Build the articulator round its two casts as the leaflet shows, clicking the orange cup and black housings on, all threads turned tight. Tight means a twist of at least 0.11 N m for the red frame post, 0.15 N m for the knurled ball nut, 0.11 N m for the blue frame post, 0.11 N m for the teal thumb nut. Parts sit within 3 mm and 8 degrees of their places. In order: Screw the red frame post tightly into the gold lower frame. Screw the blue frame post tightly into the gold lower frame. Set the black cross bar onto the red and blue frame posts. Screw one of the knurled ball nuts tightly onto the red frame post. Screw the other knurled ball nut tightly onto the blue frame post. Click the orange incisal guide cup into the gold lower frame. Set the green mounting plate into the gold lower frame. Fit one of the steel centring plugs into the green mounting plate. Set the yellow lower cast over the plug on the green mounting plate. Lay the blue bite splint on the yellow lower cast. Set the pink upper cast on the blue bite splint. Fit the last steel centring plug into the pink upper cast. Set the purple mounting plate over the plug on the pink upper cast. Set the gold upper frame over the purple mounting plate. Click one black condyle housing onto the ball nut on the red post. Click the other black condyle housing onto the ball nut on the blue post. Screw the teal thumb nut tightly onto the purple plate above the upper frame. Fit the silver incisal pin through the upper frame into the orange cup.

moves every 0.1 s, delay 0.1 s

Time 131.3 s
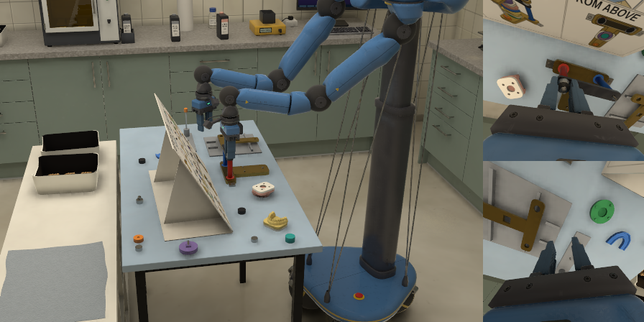C525 R464744846500600500429500429033e540698867 L490743776500600500472500596024e570687780

hold
hold
hold
hold
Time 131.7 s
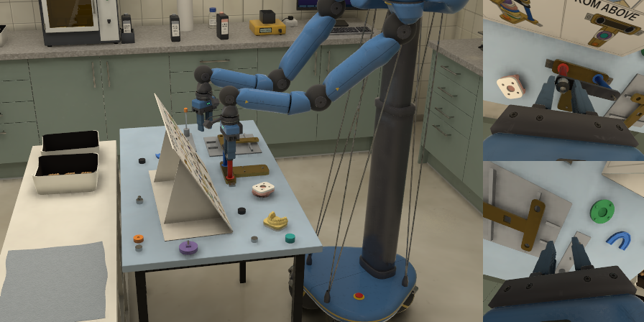C525 R464744847500600500429500429033e540698867 L490742777500600500472500596034e570686780

L501500500500494500500
L501500500500473500500
L501500500500453500500
L500499500500445500500
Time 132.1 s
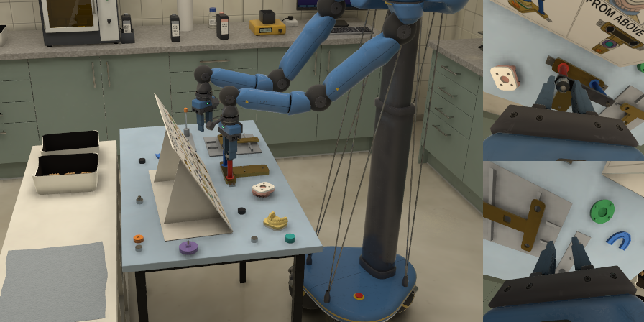C525 R464744846500600500429500429033e540698867 L491743776500600500437500578034e570687780

L500499500500443500500
L500500500500443500500
L500500500500444500500
L500500500500444500500
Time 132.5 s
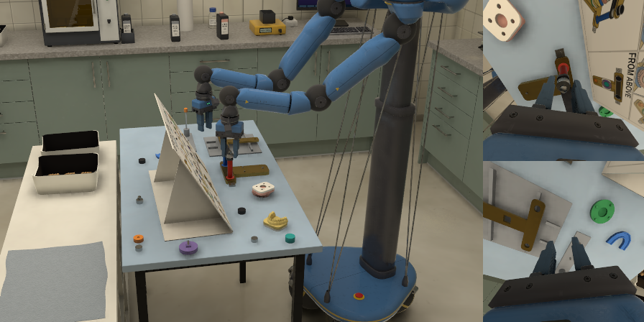C525 R464744847500600500429500429033e540698867 L490743776500600500400500502034e570686780

L501499500500443500500
L501499500500443500500
L500500500500444500500
L500500500500444500500
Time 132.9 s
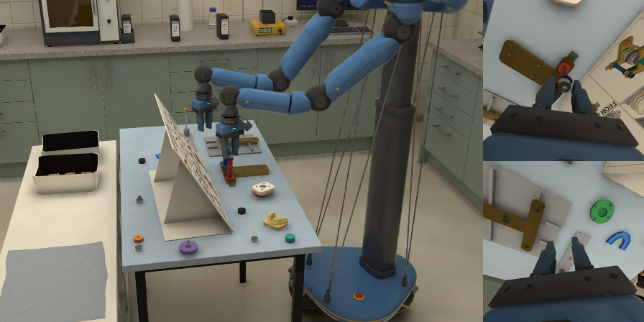C525 R464744846500600500429500429033e540698867 L491742776500600500427500432034e570687780

L500499500500443500500
L500500500500443500500
L500500500500443500500
L501499500500443500500
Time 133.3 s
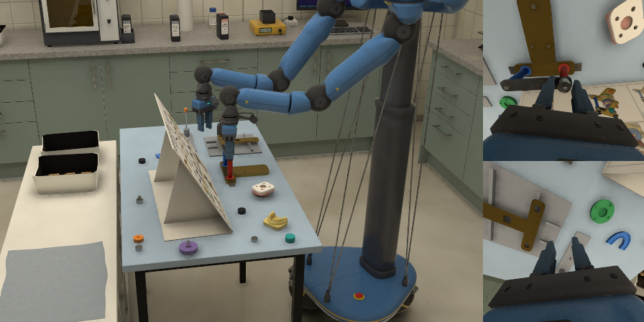C525 R464744846500600500429500429033e540698867 L490743776500600500516500401034e570686780

L501499500500444500500
L500500500500444500500
L500500500500443500500
L500500500500443500500
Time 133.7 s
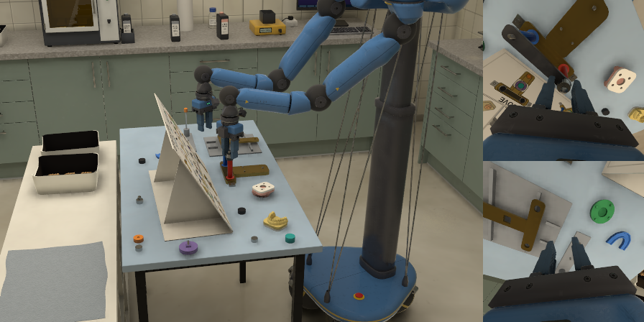C525 R464744846500600500429500429033e540698867 L490742776500600500586500449034e570686780

L500500500500444500500
L500499500500444501500
L501499500500443501500
L501500500500443500500
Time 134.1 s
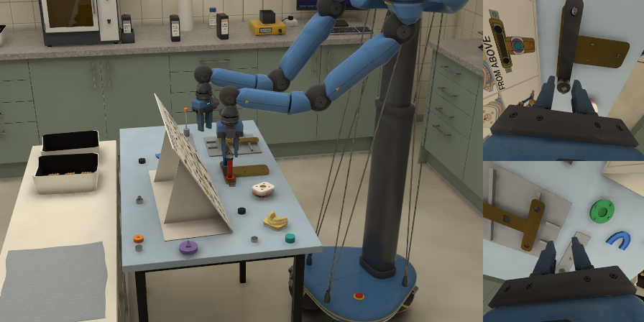C525 R464744846500600500429500429033e540698867 L490742776500600500594500533034e571687780

L500500500500449500500
L500499500500470500500
L500500500500490500500
L500500500
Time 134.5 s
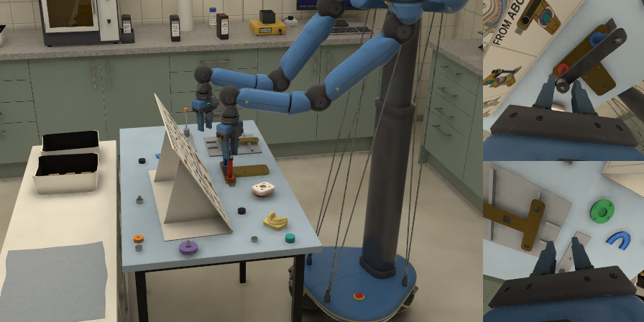C525 R464744846500600500429500429033e540698867 L490743776500600500567500574034e570686780

hold
L501499500500501500466
hold
hold
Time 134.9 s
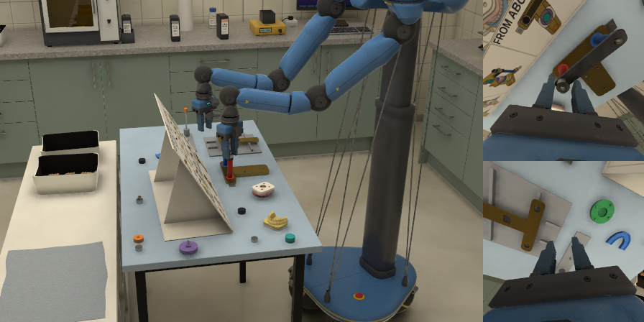C525 R464744846500600500429500429033e540698867 L491742776500600500568500573034e570687780

hold
hold
hold
L501500501500505500500
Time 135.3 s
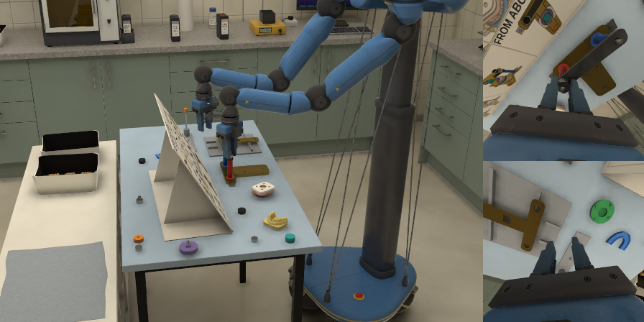C525 R464744846500600500429500429033e540698867 L490742776500600500568500573024e570687780

L500500501500526500500
L500500501500546500500
L501500501500554500500
L500500501500555500500
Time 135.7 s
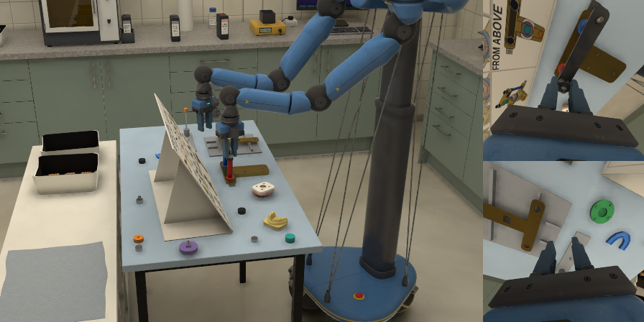C525 R464744846500600500429500429033e540698867 L490742776500600500597500523024e570687780

L500500501500555500500
L500500501500555500500
L500500501500556500500
L500500501500556500500
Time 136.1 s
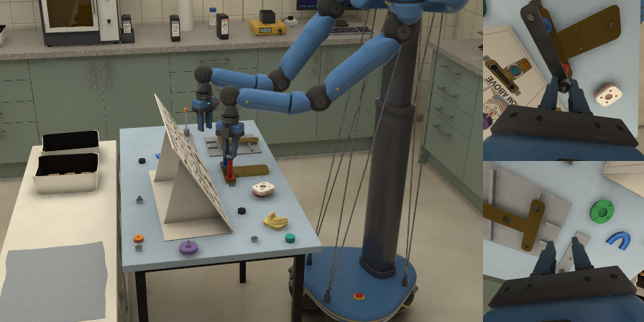C525 R464744846500600500429500429033e540698867 L490742776500600500581500442024e570687780

L500500501500555500500
L500500501500555500500
L500500501500555500500
L500500501500555500500
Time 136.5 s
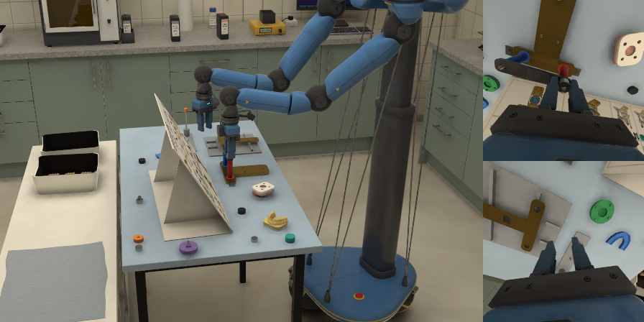C525 R464744846500600500429500429033e540698867 L490742776500600500510500400024e570687780

L500500501500556500500
L500500501500556500500
L500500501500555500500
L500499501500555500500
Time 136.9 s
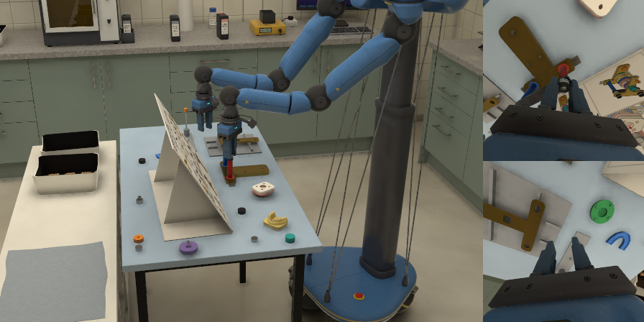C525 R464744846500600500429500429033e540698867 L490743776500600500431500427024e570686780

L500499501500555500500
L500499501500556500500
L500499501500556500500
L500499501500555500500
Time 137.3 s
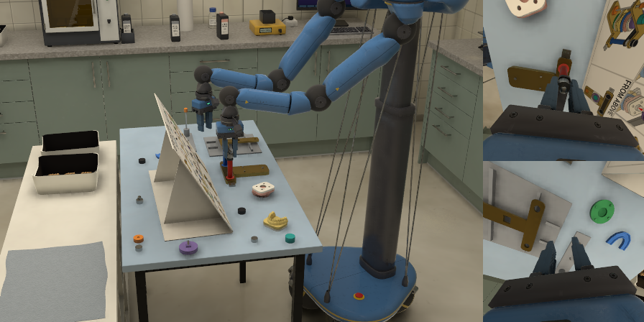C525 R464744846500600500429500429033e540698867 L490743776500600500400500504024e570686780

L500499501500556500500
L500499501500557500500
L500500500500556500500
L499500500500552501500
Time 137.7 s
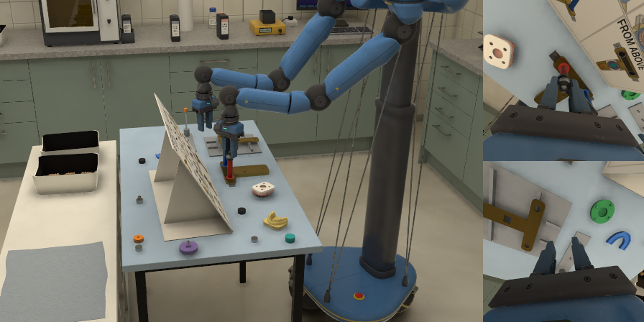C525 R464744846500600500429500429033e540698867 L491742776500600500437500577025e570686780

L499500500500537500500
L499500501500520500500
L500500501500509500500
L500500501
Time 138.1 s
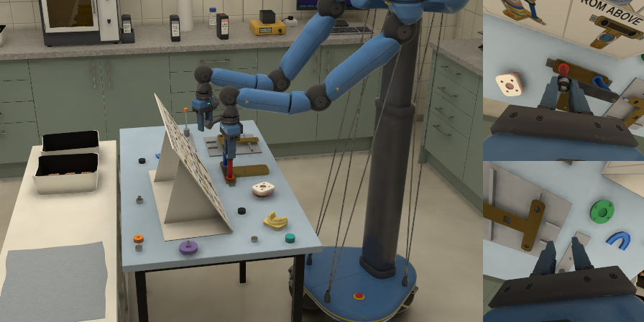C525 R464744846500600500429500429033e540698867 L491742776500600500469500595024e570686780

hold
hold
L500500501500501500510
hold
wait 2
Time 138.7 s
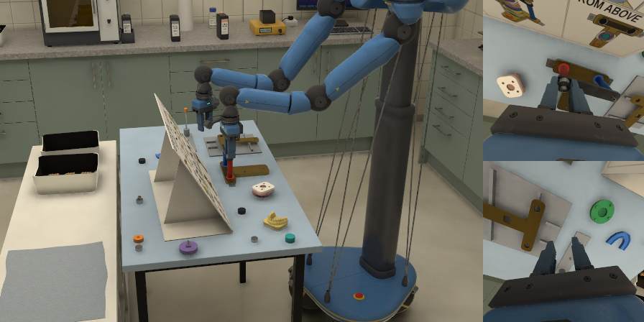C525 R464744846500600500429500429033e540698867 L491742776500600500470500595029e570686780

hold
hold
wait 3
L500498500500499500505
L500491500
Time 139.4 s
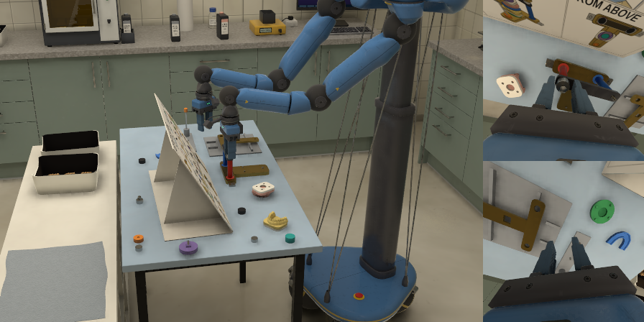C525 R464744846500600500429500429033e540698867 L491743776500600500470500595034e570686780

L500483500
L503479497500498500500
L506480492500494500500
L510487485500488500500
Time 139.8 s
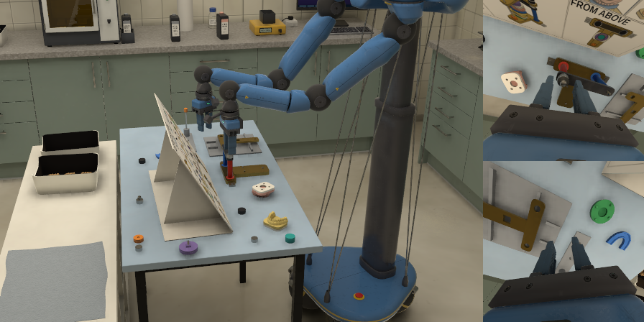C525 R464744847500600500429500429033e540698867 L491735775500600500467500594039e571687779

L514494479500482500500
L519500471500476500500
L523503463500471500500
L526504459500467500500
